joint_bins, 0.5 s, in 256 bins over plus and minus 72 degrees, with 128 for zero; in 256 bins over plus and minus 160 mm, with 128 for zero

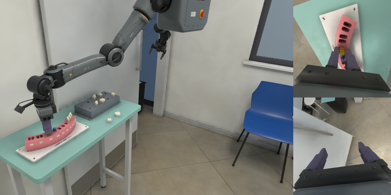R joints 85 35 -126 132 -84 -58 77, 360 -243 213, 51 -19 -84, -77 -54 -35, 94. L joints 10 34 79 48 26 -82 149, 120 807 85, 1 0 -100, 97 -25 1, 24. Torso joints 646. Base. Camera -683 1121 618, 57 -70 -42, -76 -65 6

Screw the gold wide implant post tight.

128 128 128 128 128 128 128 255 128 129 128 126 128 129 129 0 128 128 128 128
